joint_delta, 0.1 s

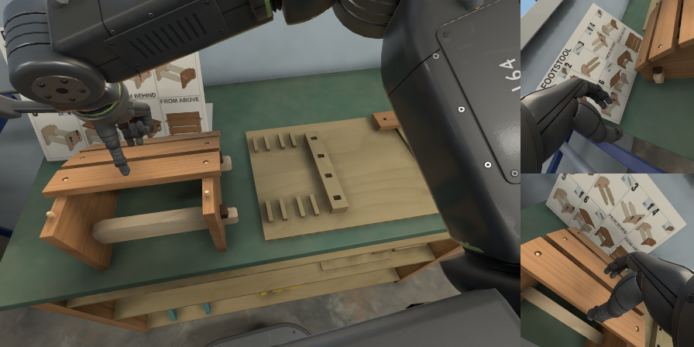R joints 122 -3 -107 93 96 -72 98, 449 121 953, -22 5 -97, 97 -5 -22, 64, tips 13 1 105, 20 77 106, 5 77 105, -8 35 50, -19 34 46. L joints 102 71 -96 74 118 -69 -45, 559 416 950, 0 0 -100, -71 71 0, 42, tips 12 -12 104, 20 -67 105, 6 -67 105, -8 -34 55, -18 -33 50. Torso joints 609. Base. Head -13 53. Camera 137 -26 1270, 57 -13 -81, -22 -98 0

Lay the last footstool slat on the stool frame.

R502501500499502500498501t500501500i500500500m500500500r500500503l500500501 L500500500500500500500501t500500500i500500500m500500500r500500500l501500499 B500500500 E501500
